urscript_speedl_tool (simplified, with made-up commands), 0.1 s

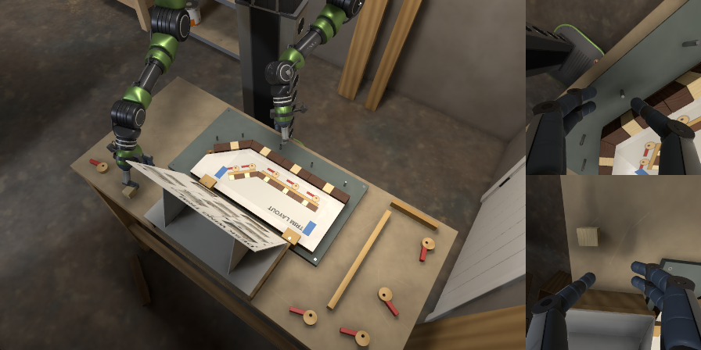R -409 1008 626, 7 100 -6, 41 2 91, 49, tips 0 -34 145, 12 33 147, -12 33 147. L 62 1011 805, 1 100 1, 15 1 -99, 48, tips 0 33 145, 12 -31 146, -12 -32 146. Base. Camera 1094, -1 85 53, 100 1 0

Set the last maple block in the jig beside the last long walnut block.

right: speedl(in_tool([0.057, -0.065, 0.005, -0.07, 0.10, 0.16]), a=5)
right: rq_move(155)
right: set_thumb([0.000, 0.000, 0.000])
right: set_index([0.000, 0.000, 0.000])
right: set_middle([0.000, 0.000, 0.000])
left: speedl(in_tool([0.000, 0.000, 0.000, 0.00, 0.00, 0.00]), a=5)
left: rq_move(159)
left: set_thumb([0.000, 0.000, 0.000])
left: set_index([0.000, 0.000, 0.000])
left: set_middle([0.000, 0.000, 0.000])
set_base([0.000, 0.000, 0.00])
